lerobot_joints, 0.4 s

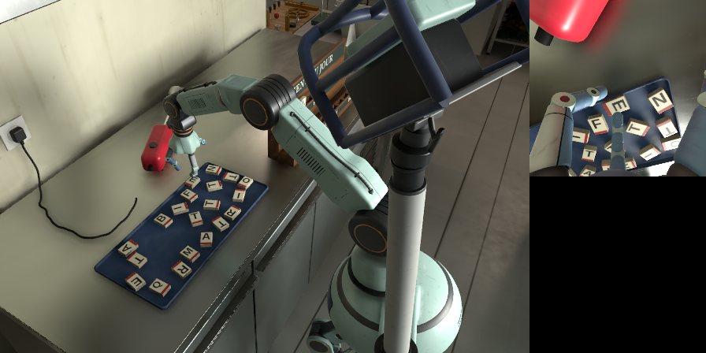R joints 22 44 66 2 56 135, 592 -245 53, 9 -6 -99, -92 -39 -6, 100, tips 0 -26 146, 98 57 127, -30 17 147. Torso joints 268. Base. Camera 24 723 971, 22 -72 -66, -96 -29 -1
{"j1.pos": 21.6, "j2.pos": 44.2, "j3.pos": 66.5, "j4.pos": 2.1, "j5.pos": 55.7, "j6.pos": 134.6, "grip.pos": 70, "thumb_x.pos": 0.0, "thumb_y.pos": -26.2, "thumb_z.pos": 146.3, "index_x.pos": 97.6, "index_y.pos": 56.6, "index_z.pos": 126.5, "middle_x.pos": -29.6, "middle_y.pos": 17.1, "middle_z.pos": 146.7, "t1.pos": 267.9, "forward.pos": 0.0, "left.pos": 0.0, "turn_left.pos": 0.0}

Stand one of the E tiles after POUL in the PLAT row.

{"j1.pos": 21.4, "j2.pos": 45.0, "j3.pos": 68.0, "j4.pos": 1.7, "j5.pos": 52.9, "j6.pos": 134.5, "grip.pos": 70, "thumb_x.pos": 0.0, "thumb_y.pos": -25.8, "thumb_z.pos": 146.9, "index_x.pos": 97.4, "index_y.pos": 56.2, "index_z.pos": 126.0, "middle_x.pos": -29.7, "middle_y.pos": 17.1, "middle_z.pos": 146.6, "t1.pos": 267.9, "forward.pos": 0.0, "left.pos": 0.0, "turn_left.pos": 0.0}
